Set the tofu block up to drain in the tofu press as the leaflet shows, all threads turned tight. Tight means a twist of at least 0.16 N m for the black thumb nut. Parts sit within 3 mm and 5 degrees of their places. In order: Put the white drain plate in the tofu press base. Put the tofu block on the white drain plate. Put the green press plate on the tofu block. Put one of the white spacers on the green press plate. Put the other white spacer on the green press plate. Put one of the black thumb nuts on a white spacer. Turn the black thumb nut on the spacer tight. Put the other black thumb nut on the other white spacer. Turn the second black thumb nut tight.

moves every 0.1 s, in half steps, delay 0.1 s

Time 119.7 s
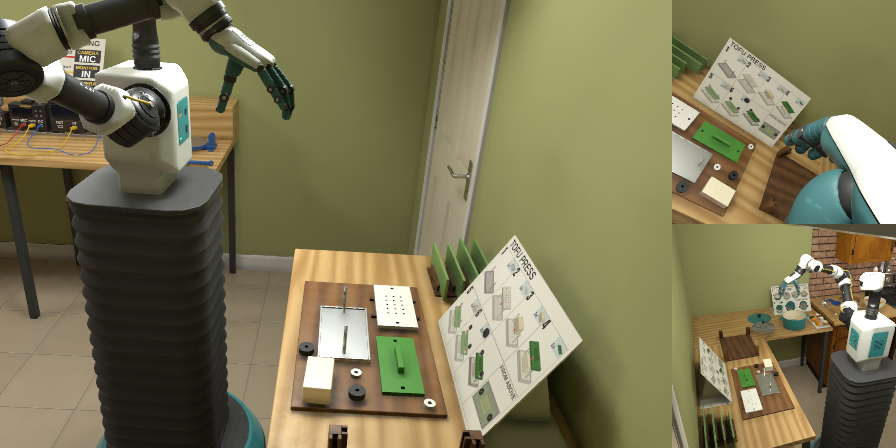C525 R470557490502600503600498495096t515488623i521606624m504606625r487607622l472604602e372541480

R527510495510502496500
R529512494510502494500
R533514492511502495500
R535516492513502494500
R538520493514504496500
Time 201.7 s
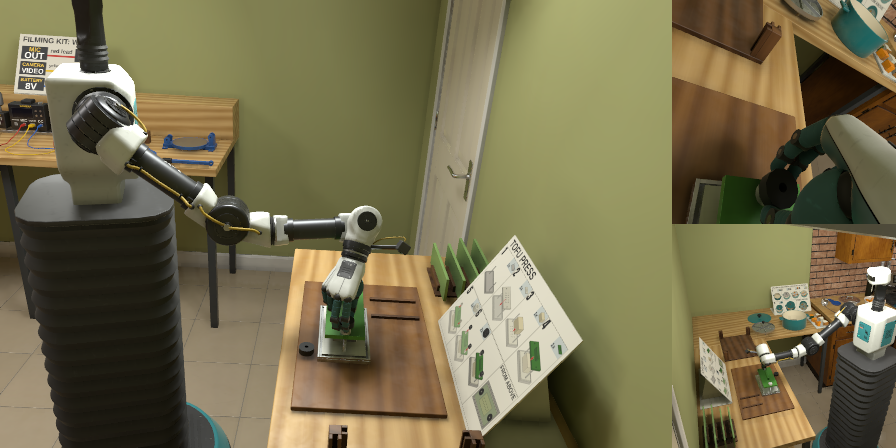C525 R519676505500600500458500409029t515524624i524568626m506568626r490543555l478542551e448631534

R497496502500428500500t500495500i500505500m500505500
R497496502500402500500t500493500i500507500m500509500r500498504l501498504
R497496499499390498500t500496500i500505500l500499503
R497498499499386498500m501503500r500498507l501498505
R498498501500386500500r500500504l500500503
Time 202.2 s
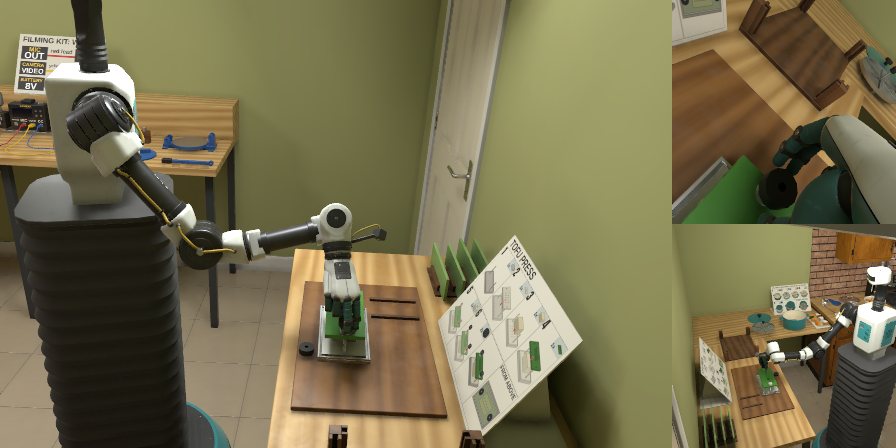C525 R519676505500600500540500408044t515517625i524576626m506577626r490541560l478540555e430648526

R498496501500384500500r500500502l500500503
R498496501499382498500r500500502l500500502
R498496501499384498500r500500502
R498496501500388500500r500500502l501500501
R499496503503390501500t500501500r500500502l501500501
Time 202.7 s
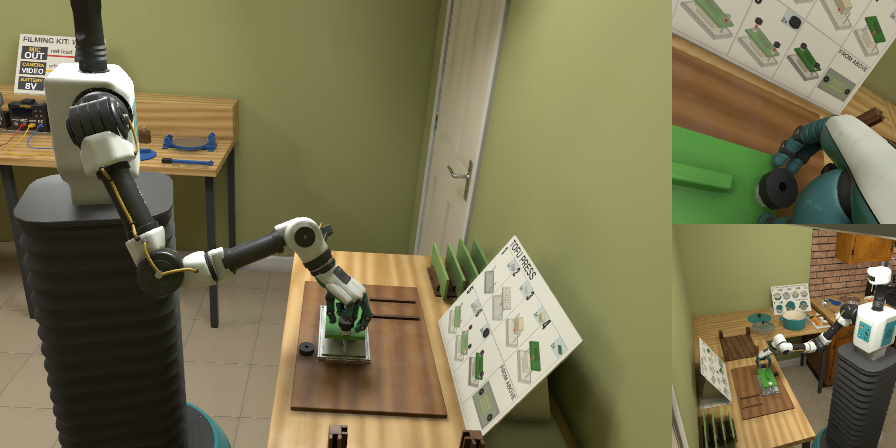C525 R519676505500600499597499476044t515517624i524576626m507577626r490541564l478540558e419651507

R498496504503394501500
R498496501503400501500r500499501
R500496500503404501500l500500501
R500494500503404501500
R500494500501402502500
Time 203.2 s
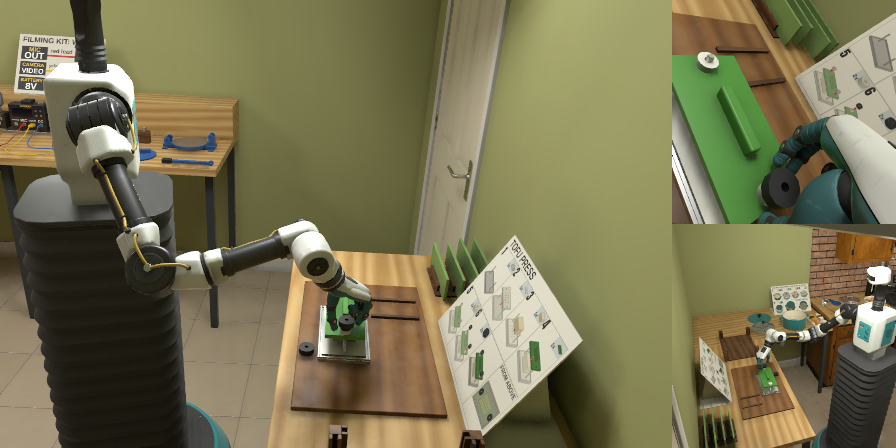C525 R519676505500600499572501570043t515518625i524576626m507577626r490540566l479539560e424638488

R500496500501404502500
R499496503503410501500t500505500i499494500m500494500
R498494504502422499500
R498494504500434500500t500505500i500494500m500494500
R497494502498440501500t500504500i500494500m500494500
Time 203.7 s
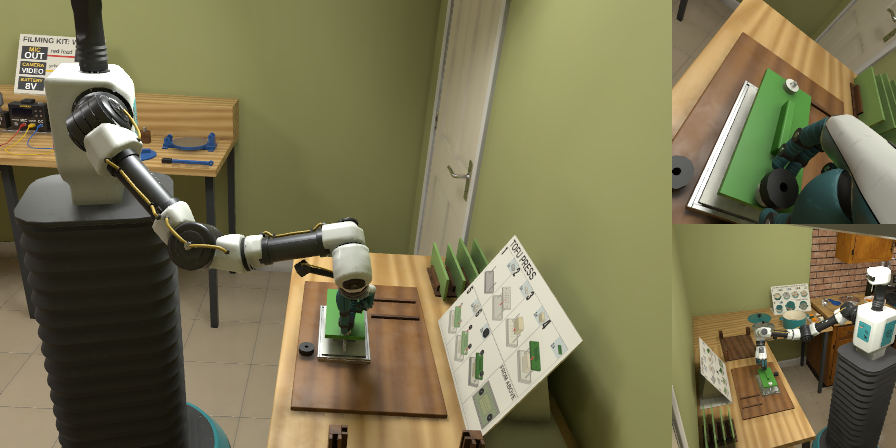C525 R519676505501600500511500599034t515522625i523571626m507571626r490540566l479540560e440629497

R495494503498454501500t500504500i500499500m500494500
R494494501500476500500t500501499i500497499m500498499
Rt500508498i499495499m500497498r500500499l500500499
Rt500515496i499492498m500495497r500500497l500500497
Rt500513498i499493499l501500497
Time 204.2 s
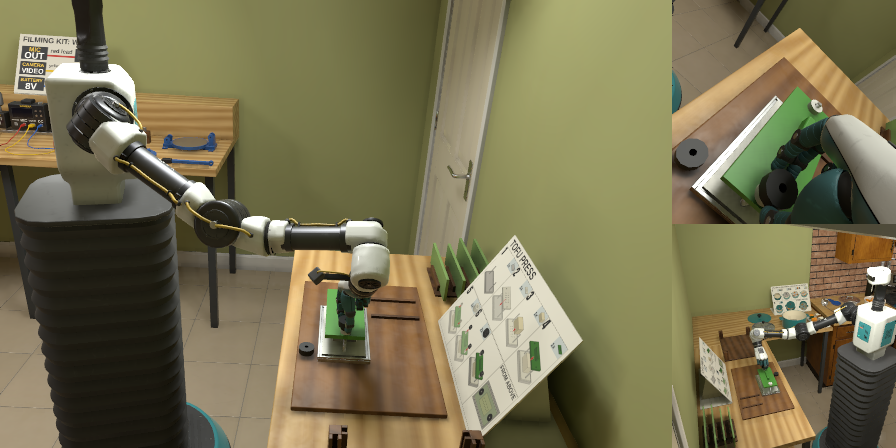C525 R519676505501600500485500599030t516524624i524569626m506568626r490540565l478540559e451620505

R494494501498504501500t500512497i499493498m500494498r500500497
R497494502497524499500t500512497m500493498r500500497l501501498
R497494502499546498500t501514497i499492498l501500498
R496494500502556499500t501515496i499491498m499492497r500500497l500500498
R496494500502562499500t502516496r500501497l500500498
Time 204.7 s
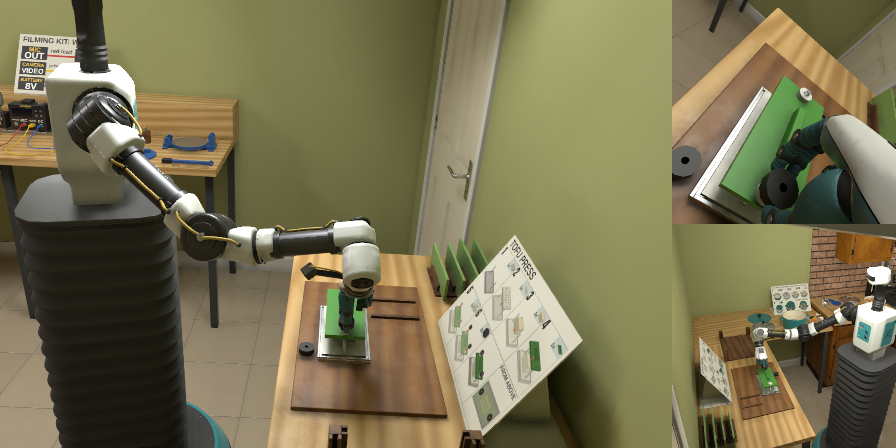C525 R519676505500600499506501600028t514525624i524568625m507568626r490540561l479540555e445626501

R496496500500576500500l500500498
R497494502500590500500m500491497r500501498l500501498
R497494502501598497500r500501498l500501498
R497494502501598497500
R497494502501598497500
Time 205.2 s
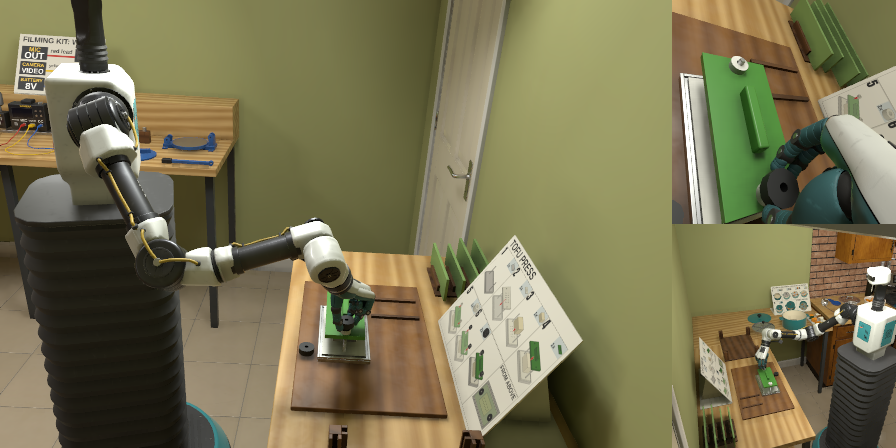C525 R519676505500600499571501570028t514525624i524568626m506568626r490541557l478541552e426637488

R498496504501600497500t503515496r500501499l500501499
R498494504499600498500
R497494502500604500500
R497494502500610500500
R497494502499616498500
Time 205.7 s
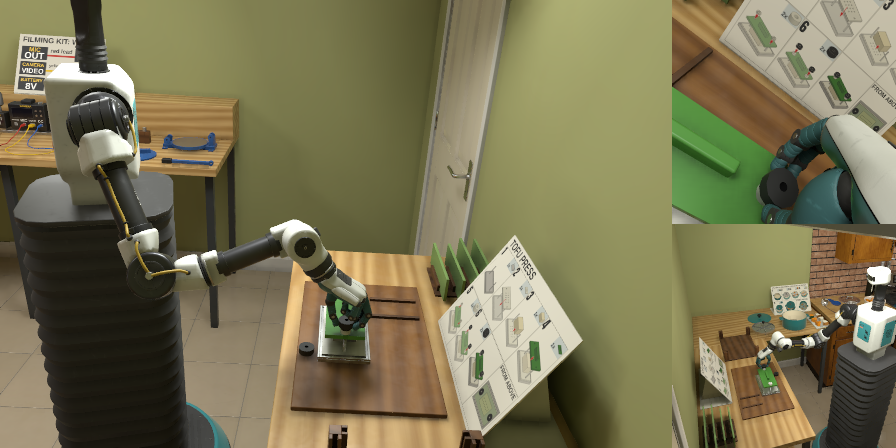C525 R519676505500600501599500488028t515525624i524569626m506568626r490542556l478542551e417648497

R497494502497618499500
R497494502498616501500
R499494503498616501500
R498494501498618501500
R497494502498618501500
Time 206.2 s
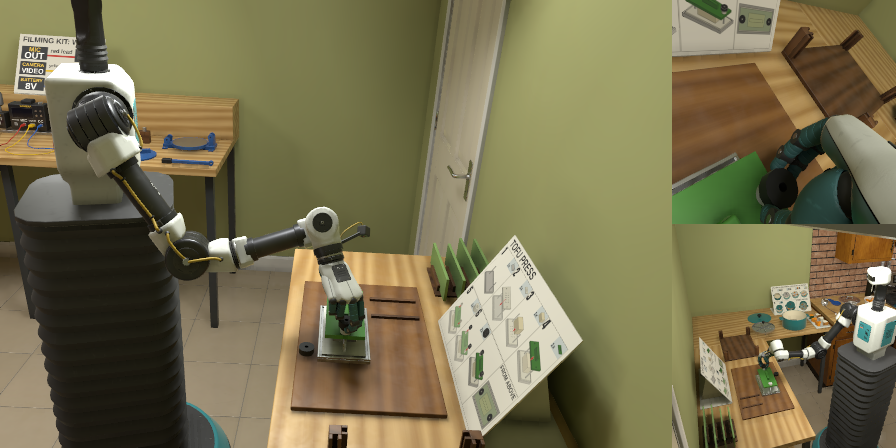C525 R519676505501600501540500408028t516525624i524568626m506568625r490542556l478542551e428650524

R497494502498612501500
R497494502498604501500m500493497r499501500
R497492502500576500500t501508499i499496499m500497499r500501500
R497494502500536500500t500499500i500501500m500501500r500499500
R497494502500486500500t500498500i500503500m500502500r500499500
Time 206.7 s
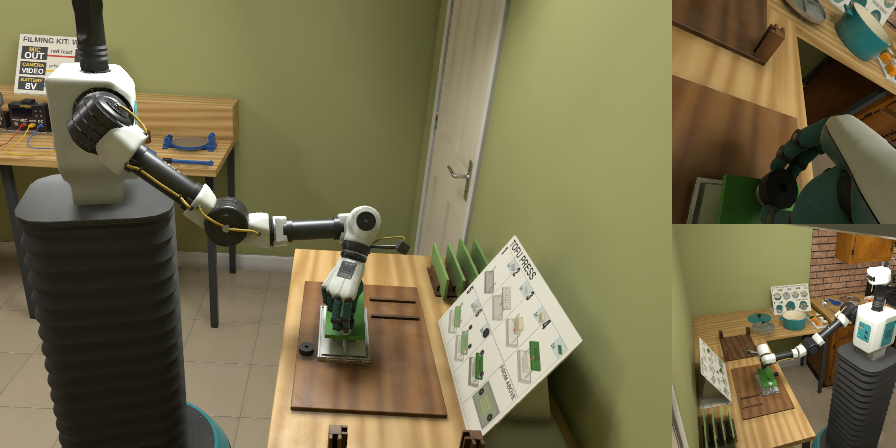C525 R519676505500600500459500409029t515524624i524568626m506568626r490543556l478542551e448632534

R497494502500440500500t501496500i500504500m500504500
R497496502500410500500t500494500i500507500m500508500r500499502l500499502
R497498499500396500500t500496500i500505500r500499503l500499503
R497498499499388498500m500503500r500499507l501498506
R498498501499384498500i499500500l501499504
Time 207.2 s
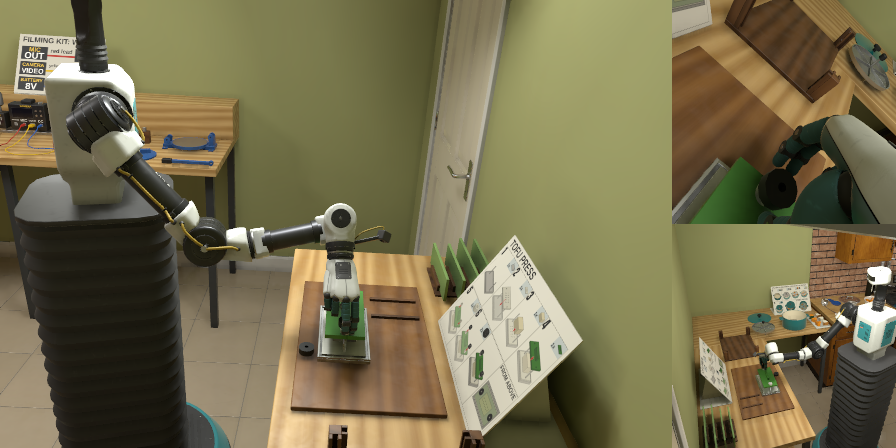C525 R519676505500600500522500402043t515518624i524576626m506577626r490541559l478541553e437644530

R498496501500384500500r500500504l500500503
R498496501500382500500r500500502l500500502
R497496502500384500500r500500502
R498496504502388499500r500500502
R499496503502388499500l500500501
